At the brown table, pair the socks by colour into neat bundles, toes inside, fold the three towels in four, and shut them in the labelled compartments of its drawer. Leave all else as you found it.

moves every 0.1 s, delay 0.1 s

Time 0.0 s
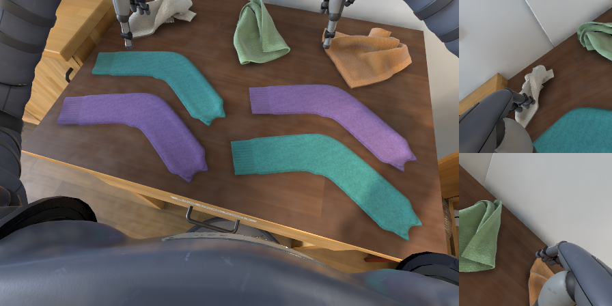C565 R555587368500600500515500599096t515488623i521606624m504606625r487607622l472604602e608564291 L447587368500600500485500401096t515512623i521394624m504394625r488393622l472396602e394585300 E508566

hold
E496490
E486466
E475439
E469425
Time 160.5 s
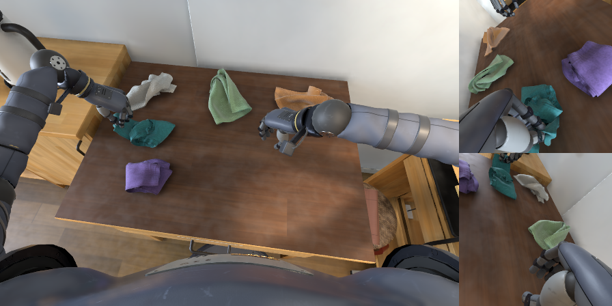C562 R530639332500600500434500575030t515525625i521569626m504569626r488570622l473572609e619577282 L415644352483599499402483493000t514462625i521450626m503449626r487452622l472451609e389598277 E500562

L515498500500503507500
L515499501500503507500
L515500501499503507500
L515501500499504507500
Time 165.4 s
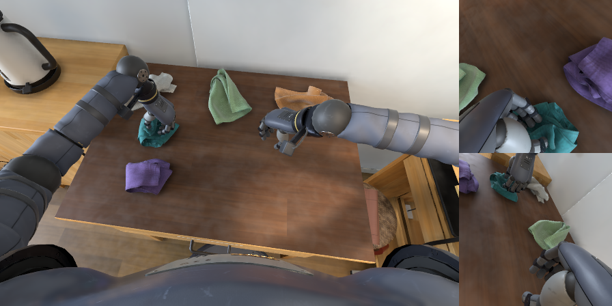C562 R530639332500600500434500575030t515525625i521569626m504569626r488570622l473572609e619577282 L439653352451587507414450513023t515472625i521435625m504435625r487434622l472432609e404602288 E500562

L506499500499500496500
L510499499499500494500
L512498500499500493500
L513497499499500492500
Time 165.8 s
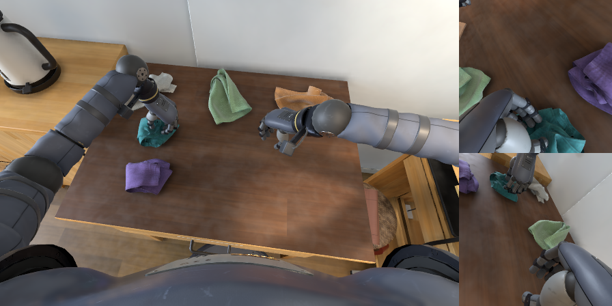C562 R530639332500600500434500575030t515525625i521569626m504569626r488570622l473572609e619577282 L443653352457590506411456513023t515473625i521435625m504435625r487434622l472432609e405602288 E500562

L512497499499500492500
L512496499499500492500
L512494499499499493500
L511493499499498493500
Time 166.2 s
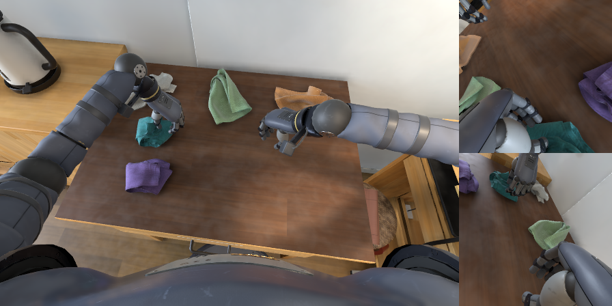C562 R530639332500600500434500575030t515525625i521569626m504569626r488570622l473572609e619577282 L449651352468595505406468513023t515472625i521435625m504435625r487434622l472432609e406603288 E500562

L511492499499497493500
L510492499499497494500
L510492498499497494500
L510491498500497493500
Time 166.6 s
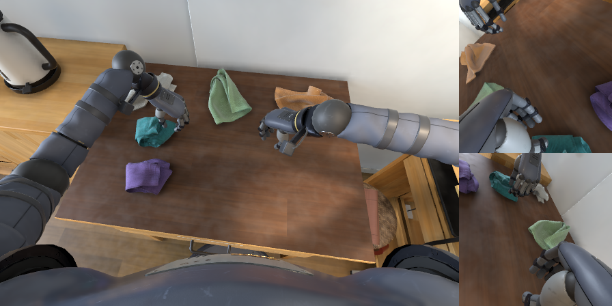C562 R530639332500600500434500575030t515525625i521569626m504569626r488570622l473572609e619577282 L454648351477597502403477510023t515472625i521435625m504435625r487434622l472432609e407604287 E500562

L510491498500497493500
L510492498499497493500
L510492498500497493500
L510492498500496494500
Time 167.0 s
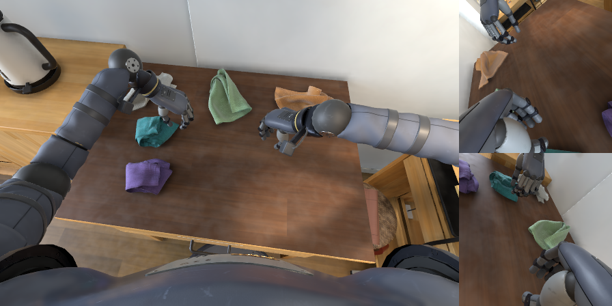C562 R530639332500600500434500575030t515525625i521569626m504569626r488570622l473572609e619577282 L459644350488599501401488505023t515472625i521435625m504435625r487434622l472432609e407606286 E500562

L509491497499496494500
L508492497500496494500
L507493498500497495500
L505494498500498496500
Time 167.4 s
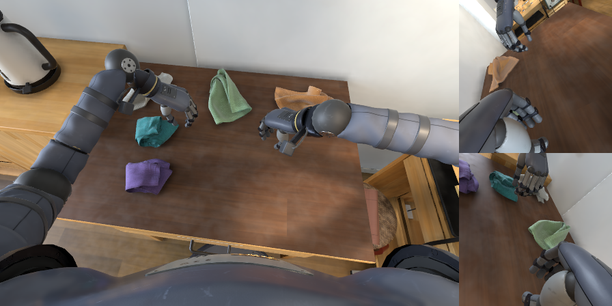C562 R530639332500600500434500575030t515525625i521569626m504569626r488570622l473572609e619577282 L463640349497600500400497499023t515472625i521435625m504435625r487434622l472432609e407607284 E500562

L504496499500498498500
hold
hold
hold
R504500504500503500500
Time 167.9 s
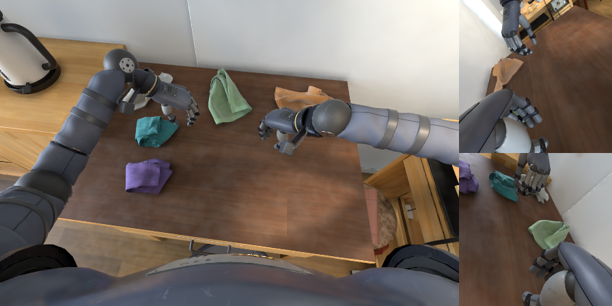C562 R530639332500600500434500575030t515525625i521569626m504569626r488570622l473572609e619577282 L465639349500600500400500497023t515472625i521435625m504435625r487434622l472432609e407608283 E500562

R509500508500507500500
R514501512500511500500
R518502516500514500500
R519503518501516500500
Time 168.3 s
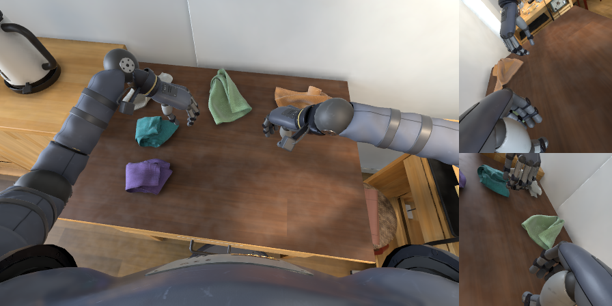C562 R534640335500600500441501581030t515525625i521569626m504569626r488570622l473572609e620577281 L465639349500600500400500497023t515472625i521435625m504435625r487434622l472432609e407608283 E500562

R519505517501516500500
R518505517501516500500 L500500499
R518506516500517500500
R518506516500516500500
